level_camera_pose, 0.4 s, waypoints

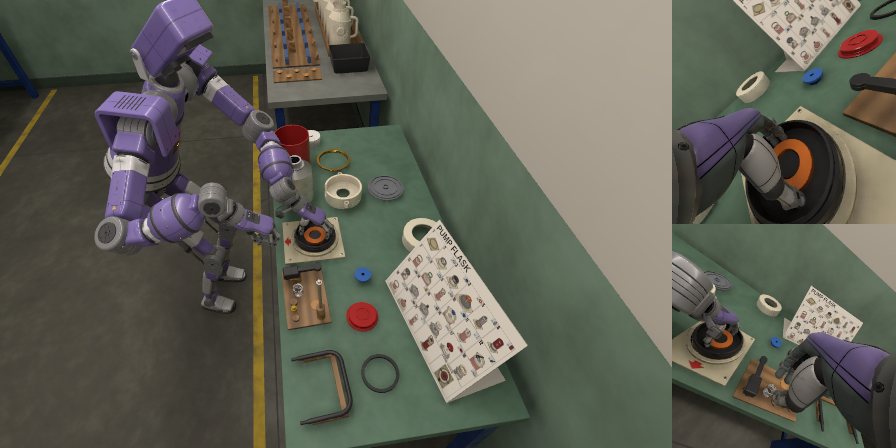R -213 890 725, 1 100 0, 100 -1 6, 18, tips 15 31 124, 24 63 126, 6 63 125, -10 41 66. L -76 1083 919, 0 100 0, -99 0 12, 78, tips 15 2 124, 24 -91 125, 6 -91 125, -10 -44 55. Base. Camera 1122, 0 75 67, 100 0 0
R447722431501600500600499506018t500500500i500500500m500500500r500500500 L481771480500600500401500512078t500500500i500500500m500500500r500500500 B500500500

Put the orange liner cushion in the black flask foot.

L481771480500600500401500512082i500496500m500497500r500504507
